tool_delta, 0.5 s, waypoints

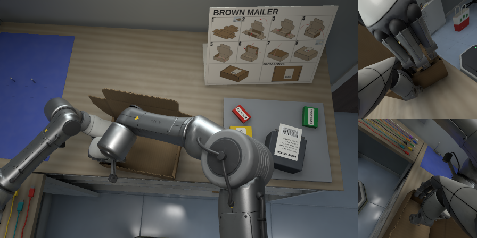R -210 921 185, 24 97 -2, -94 24 22, 52, tips 13 18 134, 25 84 135, 6 89 138, -11 84 132. L -240 991 260, 0 100 -1, -99 0 14, 3, tips 17 -42 132, 27 -61 134, 6 -62 135, -10 -63 130. Base. Camera 1882, 0 94 33, 100 0 0

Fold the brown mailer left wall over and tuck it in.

R502502511502500500497t500500500i499499500m501495497r500500500 L500499503500500500497t494466483i494521490m499509495r499506498 B500500500
